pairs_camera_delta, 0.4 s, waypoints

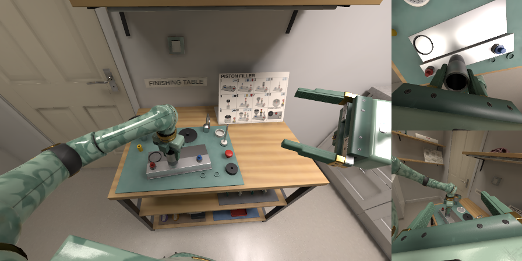R 197 -25 279, -87 -29 39, 42 -86 30, 110. L -101 104 601, 0 70 72, 93 27 -26, 45. Base. Camera 626, 0 -70 -71

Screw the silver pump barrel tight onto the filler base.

R: position x=+0 y=+0 z=-1 rotation rx=+0.1 ry=+0.0 rz=+0.0 | L: position x=+0 y=+0 z=-1 rotation rx=+0.0 ry=+35.8 rz=+36.6 grip=-10 | base forward=+0 left=+0 turn_left=+0.0
